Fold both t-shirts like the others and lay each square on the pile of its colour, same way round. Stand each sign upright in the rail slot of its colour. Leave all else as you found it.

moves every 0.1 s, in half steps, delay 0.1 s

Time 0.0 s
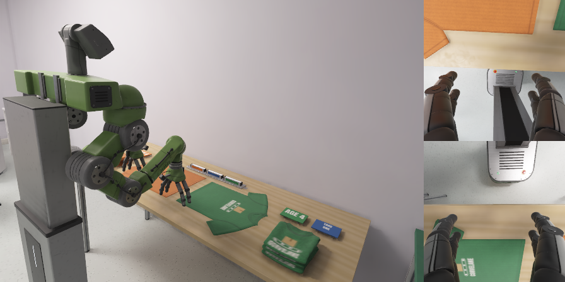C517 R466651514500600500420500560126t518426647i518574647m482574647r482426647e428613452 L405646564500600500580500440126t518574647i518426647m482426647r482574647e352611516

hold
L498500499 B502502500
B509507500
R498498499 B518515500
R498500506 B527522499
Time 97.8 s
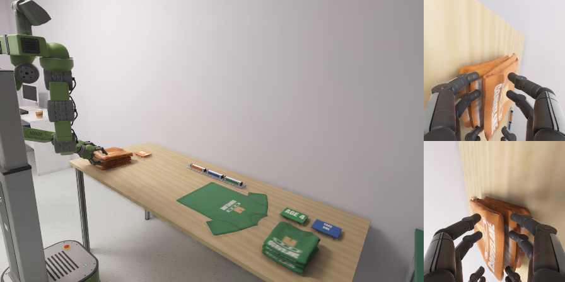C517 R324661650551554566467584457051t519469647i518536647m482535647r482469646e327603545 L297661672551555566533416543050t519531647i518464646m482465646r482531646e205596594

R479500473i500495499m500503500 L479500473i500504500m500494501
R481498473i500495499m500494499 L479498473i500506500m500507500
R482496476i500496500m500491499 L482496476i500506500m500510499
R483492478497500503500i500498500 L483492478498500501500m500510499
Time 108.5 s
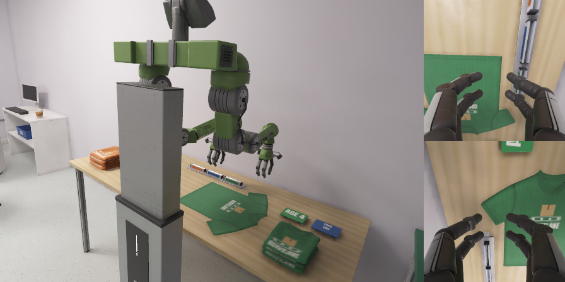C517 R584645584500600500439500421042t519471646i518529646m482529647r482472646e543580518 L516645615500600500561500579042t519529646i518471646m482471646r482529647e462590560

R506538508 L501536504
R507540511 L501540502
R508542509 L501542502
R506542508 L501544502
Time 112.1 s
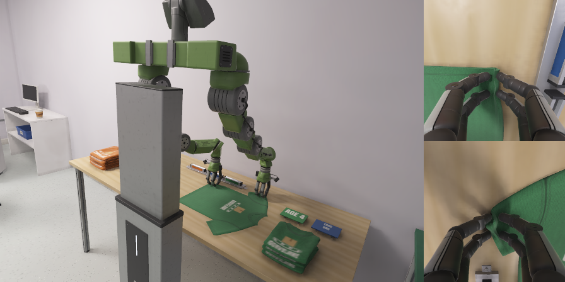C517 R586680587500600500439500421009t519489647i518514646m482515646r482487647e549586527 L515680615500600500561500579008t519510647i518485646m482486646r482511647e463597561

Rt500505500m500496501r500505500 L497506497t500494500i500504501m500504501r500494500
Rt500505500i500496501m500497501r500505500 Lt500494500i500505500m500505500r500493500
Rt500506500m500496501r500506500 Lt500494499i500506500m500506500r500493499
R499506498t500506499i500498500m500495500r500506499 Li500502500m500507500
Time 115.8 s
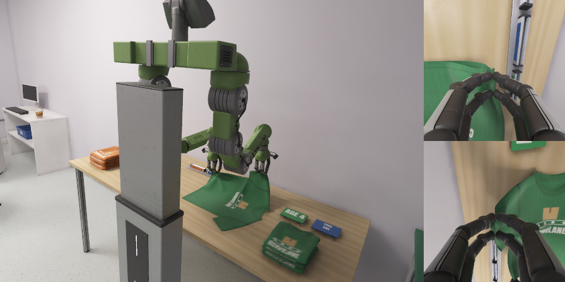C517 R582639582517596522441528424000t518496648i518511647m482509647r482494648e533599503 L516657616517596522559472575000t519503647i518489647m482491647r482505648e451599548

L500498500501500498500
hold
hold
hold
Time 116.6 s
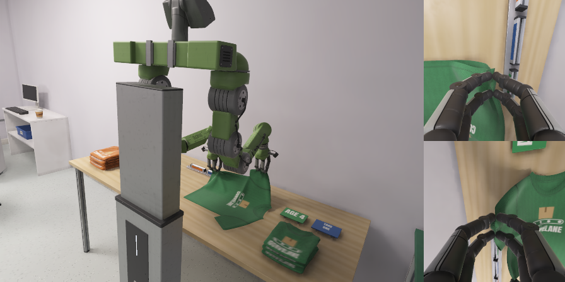C517 R582638581518596523441529425000t518496648i518511647m482509646r482494648e532599503 L517656616519596523559470575000t519503647i518489647m482491647r482505648e450599547

hold
R499498498 L499500498
hold
hold
hold
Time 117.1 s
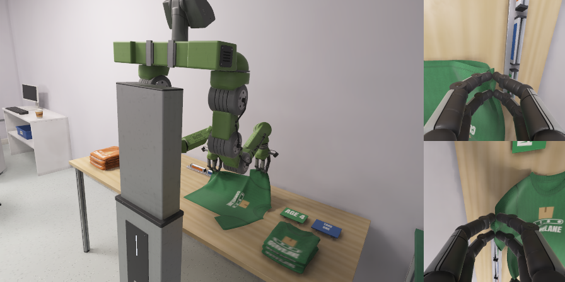C517 R582637581518596523441529425000t518496648i518511647m482509646r482494648e532599503 L517656616519596523559470575000t519503647i518489647m482491647r482505648e450599547

hold
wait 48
R497474495508500494500 L500476500506500495500
R496448493514500489500 L501454502513500491500
R495434490517500486500 L502442501516500488500
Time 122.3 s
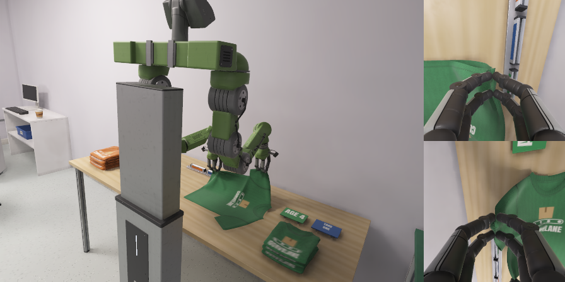C517 R582636581519595525441531425000t518496648i518511647m482509646r482494648e532599502 L517654617520595524559469575000t519503647i518489647m482491647r482505648e449599547

R495432490517500486500e486494477 L502442499517500486500e490502491
R497434491517500486500e491494487 L506440502519500487500e480500482
R498434493517500486500e489498482 L505440504519500485500e491500489
R498434493519500487500e493502489 L505438504519500485500e482498482
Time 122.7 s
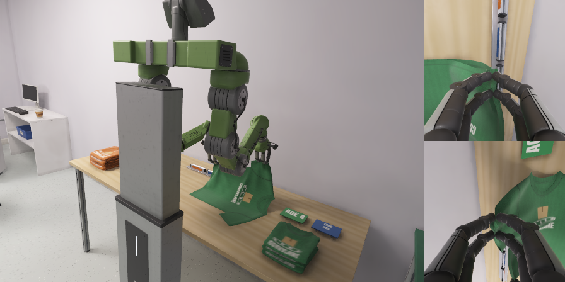C517 R581621580528589536445546430000t518496648i518511646m482509646r482494648e529599497 L518641617528589536555455570000t519503647i518489647m482491646r482505648e445599543

R498432493519500487500e490500485 L506436502519500487500e489498488
R498432493517500486500e495500490 L506436502517500486500e486496485
R499432496517500486500e494496492 L505436504517500486500m500533478e492498493
R499430496516500488500m500465477e497498495 L505434504516500488500e492496491
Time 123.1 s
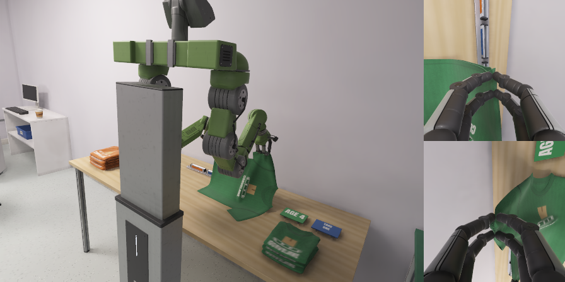C517 R581607579537580547451559437000t518495648i518511646m482509646r482494648e526599494 L520628618537581547550441563000t519503647i518489647m482494645r482505648e442599539

R501428496516500488500e498492499 L505432504516500488500e497498497
R502426499516500488500e500496500 L507428504516500488500e497494497
R504424501514500487500 L511424505516500488500m500533479
R506422502514500487500 L510424507514500487500
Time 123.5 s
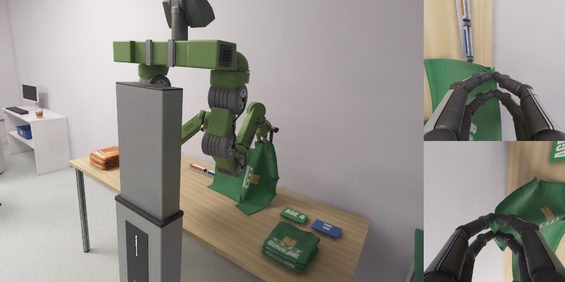C517 R582592579543571556456571444000t518495648i518511646m482508646r482494648e526598493 L521613620543571555544430556000t519503647i518489647m482494645r482505648e441598538

R506422502516500488500 L512424510514500487500
R507426504515502490500 L511426512514500487500
R507430504514502489500 L511430512514500489500
R508434507512500489500 L511438512513500491500
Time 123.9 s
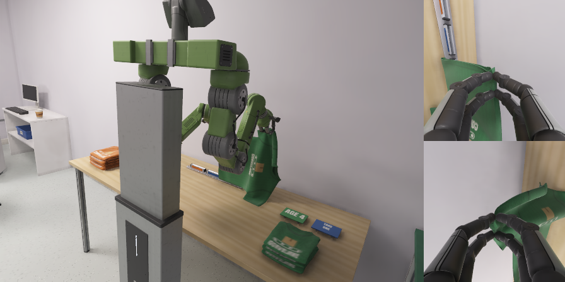C517 R584576580549561563462580452000t518495648i518511646m482508646r482494648e528595496 L524597622549561562537421548000t519503647i518489647m482494645r482505648e442597539

R508440507511500491500 L514442510513500491500
R508452507511500493500 L512450510511500491500
R508458507508500494500 L512460510509500492500
R510466509507500496500 L513466512506500493500
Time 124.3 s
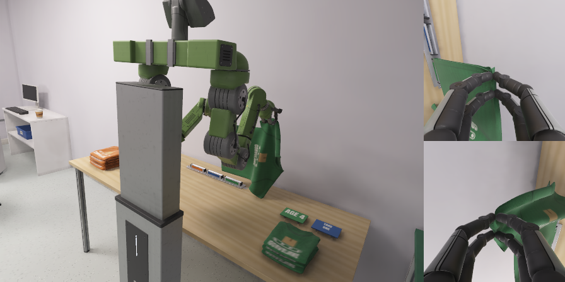C517 R586563582553552567468585459000t518496648i518511646m482508646r482494648e530593500 L527585625553552567532415541000t519503647i518489647m482494645r482506648e445596542

R511470512507500496500 L514472515506500495500
R514476517506500495500 L517476520505500497500
R517476520506500495500 L518478522505500497500
R520478523506500495500 L520476525506500495500
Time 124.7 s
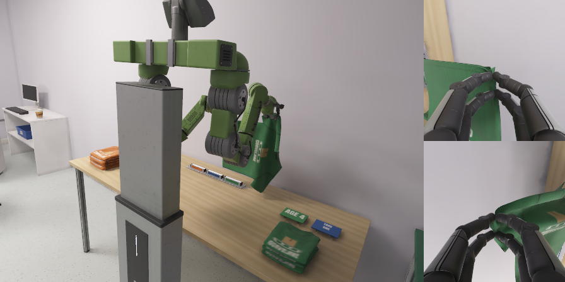C517 R588557585554548569470588463000t518496648i518511646m482508646r482494648e533591504 L530579629554548569529412537000t519503647i518489647m482494645r482506648e449595545

R522480523 L521480527
R522482525503500497500 L523482528503500497500
R522484525503500497500 L523484528503500497500
R520486525503500497500 L523486528503500497500
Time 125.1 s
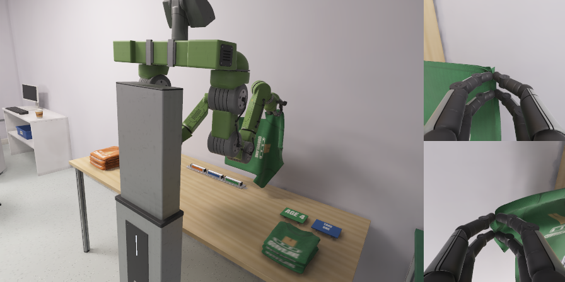C517 R593553591555545570472590465000t518496648i518511646m482508646r482494648e536588509 L535575635555545570527410535000t519503647i518489647m482494645r482506649e454593550

R520488525 L522488525
R520492525502500499500 L520492525502500499500
R520492525 L520494525
R518494522502500499500 L518494522
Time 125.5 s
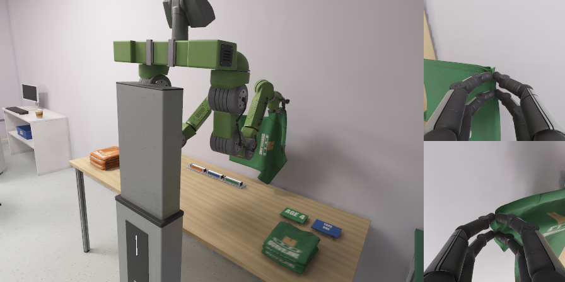C517 R598551597556543571474590466000t518496648i518511646m482508646r482494648e539585513 L541573641556543571526410534000t519503647i518489647m482494645r482506649e459591555

R515496519 L517494520
R508498509 L509498511
R502496501
L497498497
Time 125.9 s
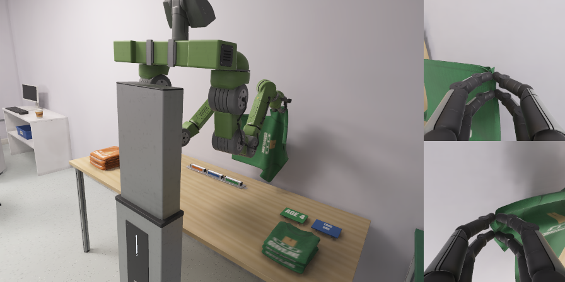C517 R602550601556542571474591467000t518496648i518511646m482508646r482494648e541584516 L544572646556543571526410534000t519503647i518489647m482494645r482506649e462589558

hold
hold
hold
hold
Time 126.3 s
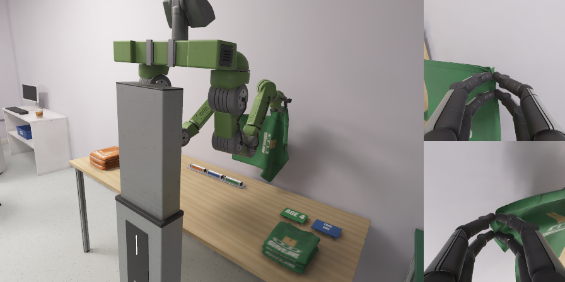C517 R602550601556542571474591467000t518496648i518511646m482508646r482494648e541584516 L544572646556542571526409533000t519503647i518489647m482494645r482506649e462589558

hold
hold
hold
hold
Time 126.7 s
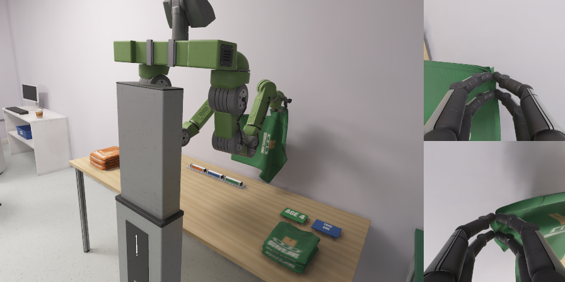C517 R602550601556542571474591467000t518496648i518511646m482508646r482494648e541584516 L544572646556542571526409534000t519503647i518489647m482494645r482506649e462589558

hold
hold
hold
hold
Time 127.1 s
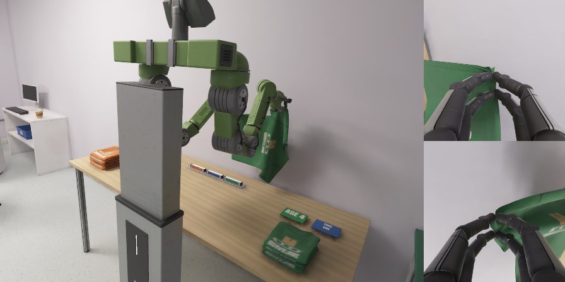C517 R602550601556542571474591467000t518496648i518511646m482508646r482494648e541584516 L544572646556542571526409534000t519503647i518489647m482494645r482506649e462589558

hold
hold
hold
hold
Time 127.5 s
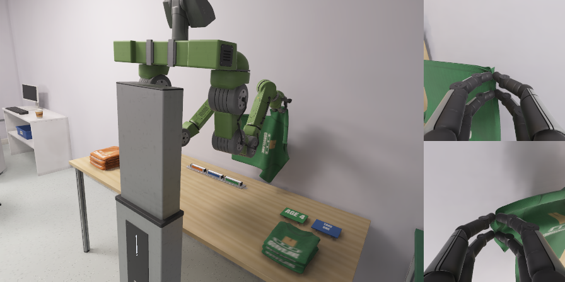C517 R602550601556542571474591467000t518496648i518511646m482508646r482494648e541584516 L544572646556542571526409534000t519503647i518489647m482494645r482506649e462589558

hold
hold
hold
hold
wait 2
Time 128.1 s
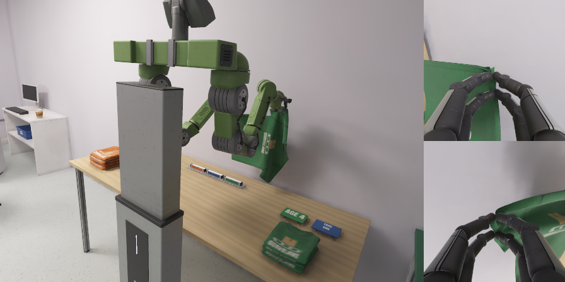C517 R602550601556542571474591467000t518496648i518511646m482508646r482494648e541584516 L544572646556542571526409534000t519503647i518489647m482494645r482506649e462589558

hold
hold
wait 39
R498500499 L498500499
R505514506 L505514506
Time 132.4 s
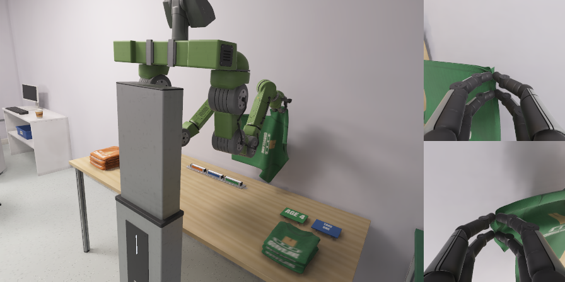C517 R602550601556542571474591467000t518496648i518511646m482508646r482494648e541584516 L544572646556542571526409534000t519503647i518489647m482494645r482506649e462589558

R511528514499500502500 L511528514
R513534514 L512534516
R507534511 L507534511499500502500
R501530502500500500500 L503530503
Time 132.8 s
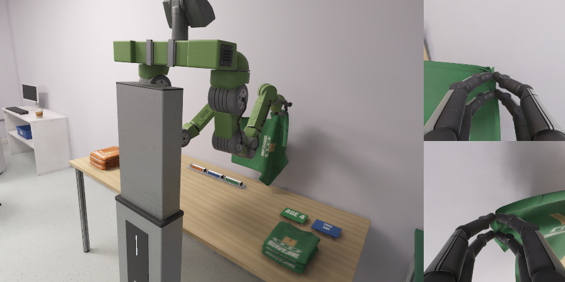C517 R604556604556543571473590466000t518496648i518511646m482508646r482494648e541585515 L547578649556543571526410534000t519503647i518489647m482494645r482506649e463590559

R497526497498500501500 L497528495498500501500
R489522486 L487524486
R480522477498500501500 L480522477
R470520466 L472520469499500502500
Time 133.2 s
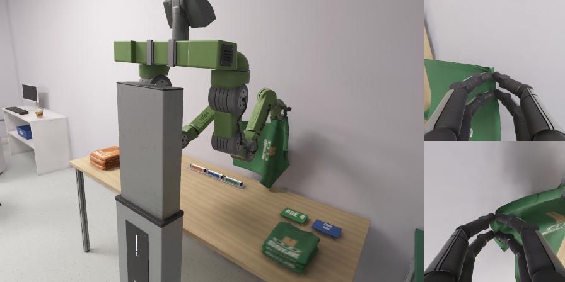C517 R603562603556544570472590465000t518496648i518511646m482508646r482494648e540588513 L546584648555544570527410535000t519503647i518489647m482494645r482506648e461592557

R464518458498500501500 L466518461497500503500
R458518452497500503500 L460516453
R455518447497500503500 L457518448498500501500
R453518447497500503500 L455520447497500503500
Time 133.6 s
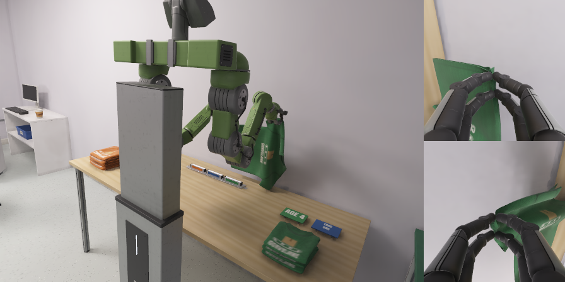C517 R596567594555547570471589464000t518496648i518511646m482508646r482494648e535593506 L538588639555546570529411536000t519503647i518489647m482494645r482506648e455596551

R453520447497500503500 L455520447497500503500
R458522452495500503500 L460522453495500503500
R461524457495500503500 L464524458495500503500
R466528461495500503500 L467526463497500503500
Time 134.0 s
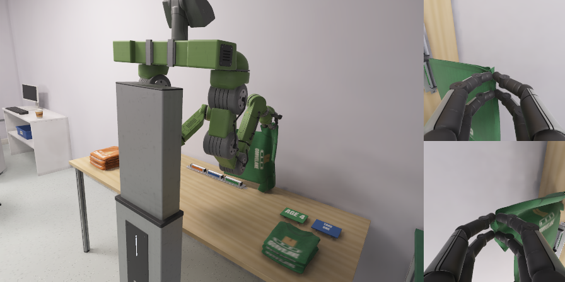C517 R587571583554549568470587461000t518496648i518511646m482508646r482494648e528597497 L529593629554549568530413539000t519503647i518489647m482494645r482506648e445598542

R469530464494500505500 L470530466496500505500
R470532466494500505500 L472532469494500505500
R470534468494500505500 L471534471494500505500
R470536468494500505500 L471536471495500503500
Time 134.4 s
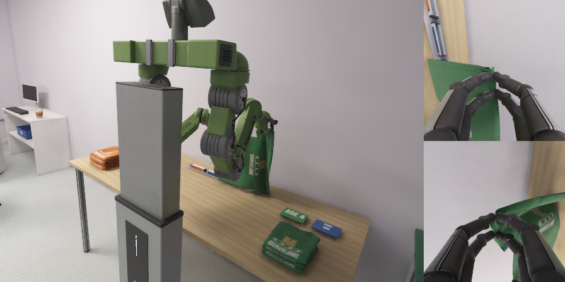C517 R580578576553553567467585458000t518496648i518511646m482508646r482494648e523600488 L523600622552553567533415542000t519503647i518489647m482494645r482506648e438599535

R470534468494500505500 L473534471495500503500
R470536466494500505500 L474534469494500505500
R472538467494500505500 L474538469494500505500
R472538467495500503500 L473538471494500505500
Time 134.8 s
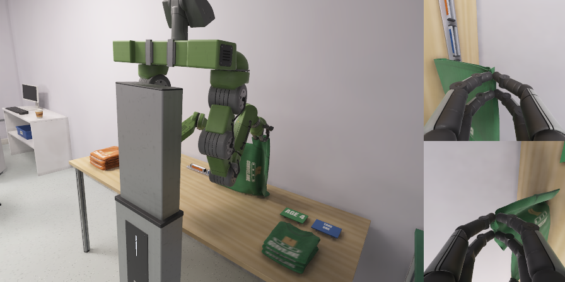C517 R574586569551557564465582455000t518496648i518511646m482508646r482494648e518602479 L518608616551557565535418545000t519503647i518489647m482494645r482506648e431600530

R472538469495500503500 L473538471494500505500
R470540468494500505500 L475540472494500505500
R472540469494500505500 L475540472494500505500
R472542469494500505500 L475540472494500505500
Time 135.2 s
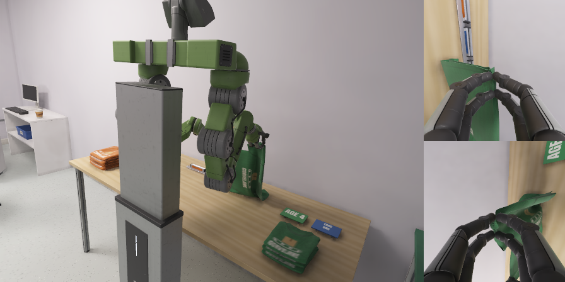C517 R568595562549561562462579452000t518496648i518511646m482508646r482494648e513603469 L512616610549561562538421548000t519503647i518489647m482494645r482506648e425600525

R472542469494500505500 L475540472495500503500
R472540469494500505500 L475542472495500503500
R472540469494500505500 L475540472494500505500
R472540469494500507500 L473540471494500507500
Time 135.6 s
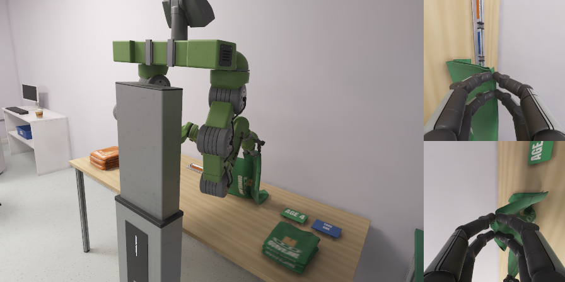C517 R562603556547565560460576449000t518496648i518511646m482508646r482494648e509603459 L507625604547565560540424551000t519503647i518489647m482494645r482506648e418599520

R474538469494500505500 L476534474494500505500
R483524480497500503500 L484522485
hold
L500502500
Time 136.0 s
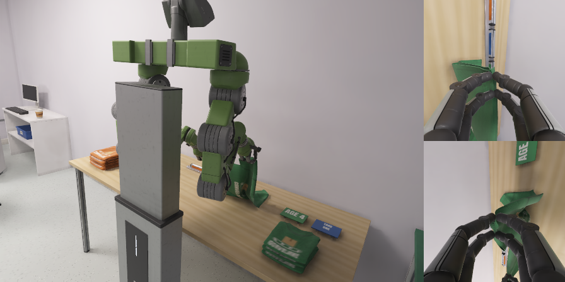C517 R558610551545568558458574447000t518496648i518511646m482508646r482494648e507602450 L503631599545568558542427554000t519503647i518489647m482494645r482506648e414597517

hold
hold
hold
R500500500 L500498500
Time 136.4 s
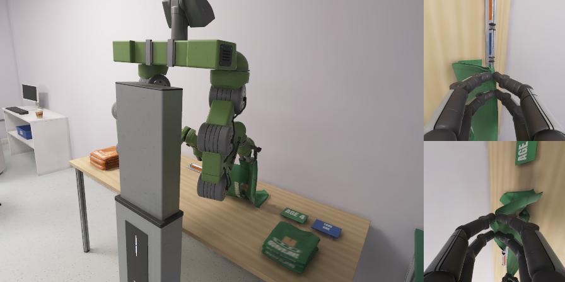C517 R558610551545568558458573447000t518496648i518511646m482508646r482494648e507602450 L503632599545568558542427554000t519503647i518489647m482494645r482506648e414597517

R501502502 L501498502
L501500502
R500500500
hold
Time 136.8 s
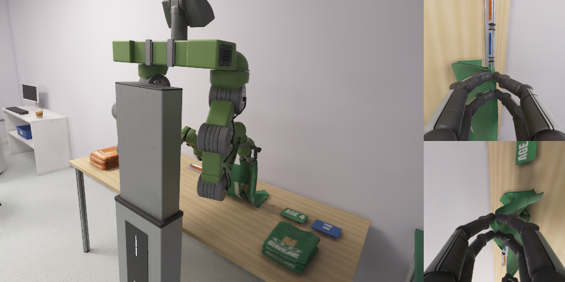C517 R558610551545568558458573447000t518496648i518511646m482508646r482494648e507602450 L503632600545568558542427554000t519503647i518489647m482494645r482506648e414598517

hold
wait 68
R495510490498500501500 L494508492499500502500
R487520480 L491518483497500503500
R483526474495500503500 L486526477495500503500
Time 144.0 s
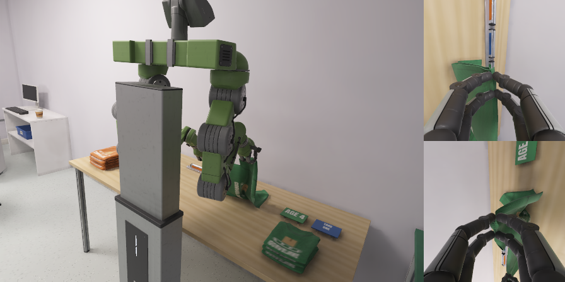C517 R558611551545569557457573446000t518496648i518511646m482508646r482494648e507602449 L503632599545568558542427554000t519503647i518489647m482494645r482506648e414598517

R481526472495500503500 L485528475495500503500
R480530469494500505500 L483530474494500505500
R480534469494500505500 L483532474494500505500
R478536468494500507500 L483534472492500506500
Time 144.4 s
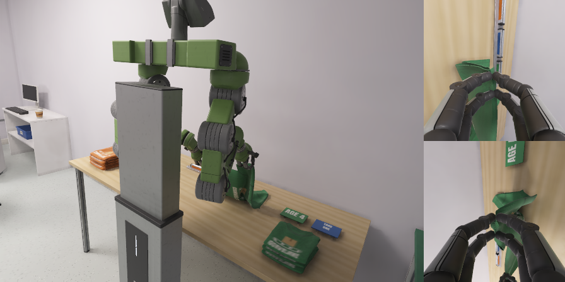C517 R554617545543571555456570444000t518496648i518511646m482508646r482494648e506599442 L500638594543571555544430556000t519503647i518489647m482494645r482506648e410596516

R477538466492500506500 L483536472492500506500
R477538464492500506500 L483536472492500506500
R476540462492500506500 L482536470492502506500e482504499
R476540462491500508500e501482463 L482536470491502508500e483512501
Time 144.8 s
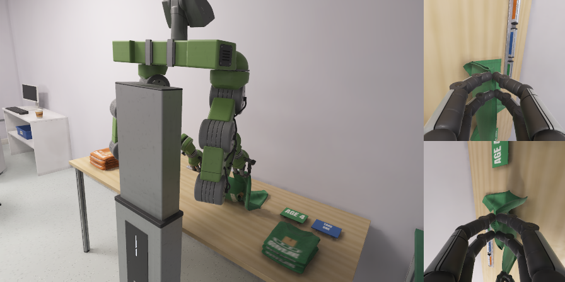C517 R549625537541576551453565440000t518496648i518511646m482508646r482494648e505596433 L496646588540576551546435560000t519503647i518489647m482494645r482505648e406595515

R476542462491500508500 L481536472491500508500
R475542464491500508500 L483536472489500507500
R474544461489500507500 L481538472489500507500
R474544461489500509500 L484536470489500509500
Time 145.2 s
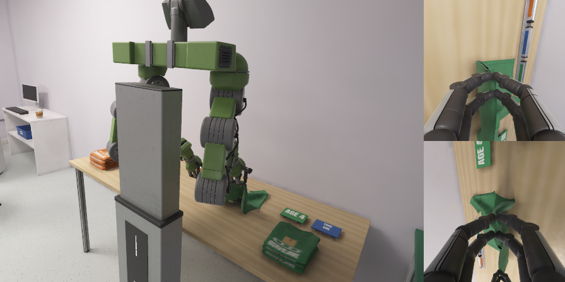C517 R544634529536581546450559437000t518496648i518511646m482508646r482494648e506592425 L492654582536581546550441564000t519503647i518489647m482494645r482505648e403597515

R476544462489500509500 L484536470489500509500
R476542462487498509500 L483534474489500509500
R475540464487498509500 L483532474487500509500
R475540465486500511500 L485530475486500511500
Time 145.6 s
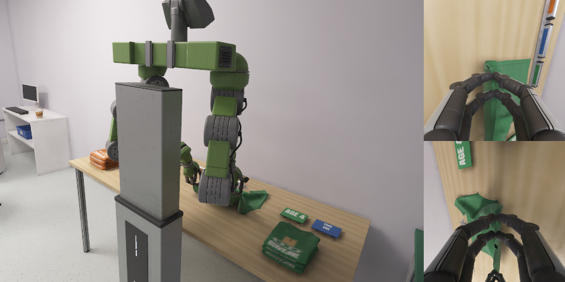C517 R538643521531587539447550432000t518496648i518511646m482508646r482494648e508589420 L488661575531586540553450568000t519503647i518489647m482494645r482505648e401596517

R475542464486500513500 L485528475486500511500
R475540464486500513500 L486524477486500511500
R477538466486500511500e507504492 L486524477486500511500e504500501
R478538468486500511500 L487522480486500511500e510504503
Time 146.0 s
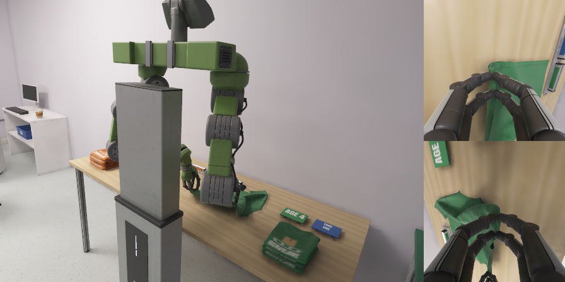C517 R533652513524592531443539427000t518496648i518511646m482508646r482494647e510587417 L485667570524592531557461572000t519503647i518489647m482494645r482505648e401597518

R479536471486500511500 L487520480484500512500
R481532473486500511500 L489516480486500511500
R481532473486500511500 L489516482487500509500
R482532476489500509500 L490516485489500509500
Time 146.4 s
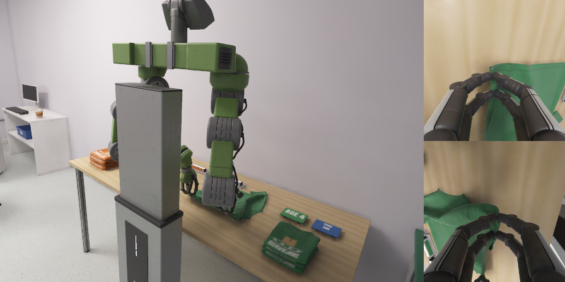C517 R528660506517596521441528424000t518496648i518511646m482508646r482494647e510588417 L482672565517596522559473576000t519503647i518489647m482494645r482505648e403597518

R483530478489500509500 L490514485489500509500
R485528481491500508500 L489512486489502507500
R487526481491500508500 L491510489492502506500
R488524484492500506500 L491510489492500506500r500464473
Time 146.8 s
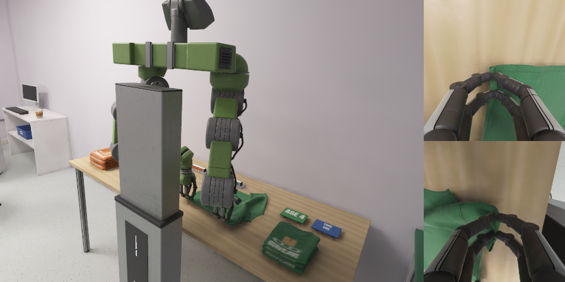C517 R525667501511598514439518423000t518496648i518511646m482509646r482494647e510589417 L479675561511598514561482577000t519503647i518489647m482496644r482503647e405598519

R489520486492500506500 L493510488492500506500
R491520487492500506500 L495508490492500506500
R491518489494500507500 L494506492494500505500
R493516489494500505500 L493504494494500505500
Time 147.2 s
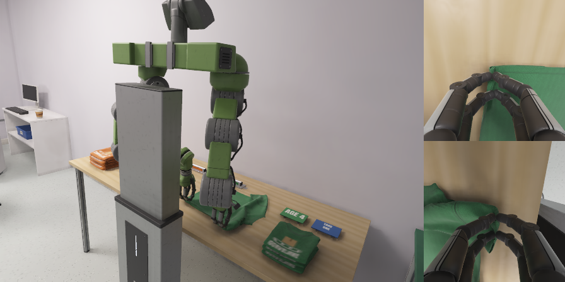C517 R522671497507599508439511422000t518496648i518511646m482509646r482494647e509590418 L478677558507599508562489578000t519503647i518489647m482496644r482504648e406599519

R494512492495500503500 L494504492
R495508494 L499502496498500501500
hold
hold
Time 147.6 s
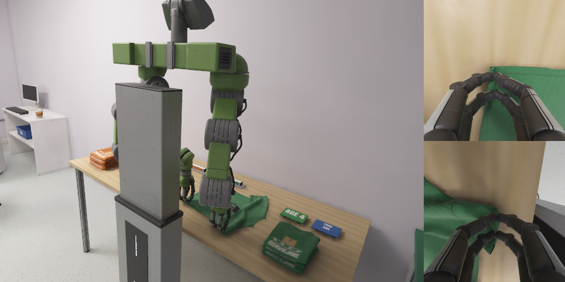C517 R521674495505600505438507421000t518496648i518511646m482509646r482494647e509590419 L476678557505600506562493578000t519503647i518489647m482496644r482504648e407599519

L499500502
hold
hold
hold
L500500500
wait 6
R498502499t500522486i500469482m500471482r500531479
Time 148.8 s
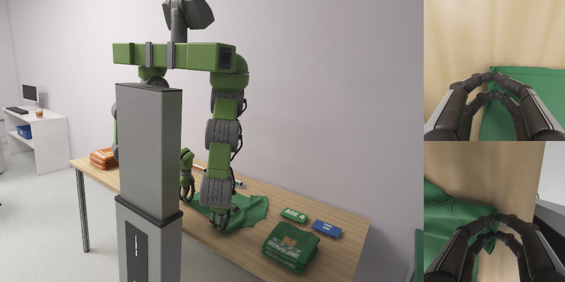C517 R521674495505600505439507421000t518496648i518511646m482509646r482494647e509590419 L476678557505600505562493578000t519502647i518489647m482496644r482504648e407599519

R497504497499500502500t500493499i500497498m500499498r500501497
R497504495498500501500t500464502i500534503m500536503r500462502
R497504495498500501500t500450500i500547501m500546501r500450500
R497502497498500501500t500456499i500547500m500547500r500451499
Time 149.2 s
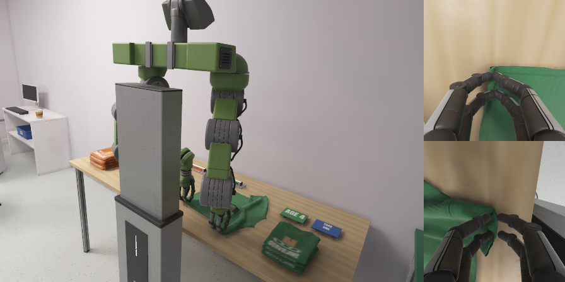C517 R520675494504600504439506421032t518475650i518523649m482523649r482479649e509590419 L476678557505600505562493578000t519502647i518489647m482496644r482504648e407599519

Ri500525497m500525497r500473497
R498500499498500501500i500509498r500490498
R498498499
R500490500497500503500
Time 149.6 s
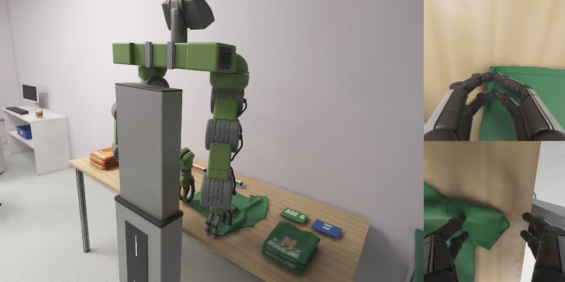C517 R520675494503600503438504421100t518442647i518558647m482558647r482442647e509590419 L476678557505600505562493578000t519502647i518489647m482496644r482504648e407599519

R502478501
R502470499498500501500
R502466499498500501500e482502497 Le500498500
R502468499e477506500 Le500496500
